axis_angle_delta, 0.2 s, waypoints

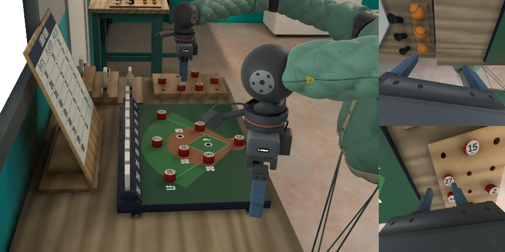R 667 -303 905, 0 0 -100, 23 -97 0, 46. L 419 591 1062, 0 0 -100, 0 -100 0, 110. Base. Camera 457 1313 1538, 10 -89 -45, -99 -13 4

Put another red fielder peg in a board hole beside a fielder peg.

right position: -1.4 -9.5 0.1; rotation: -0.04 -0.37 0.93 0.5
left position: 0.0 0.0 0.0; rotation: 0.99 -0.13 -0.07 0.1
base: 0.0 0.0 0.0
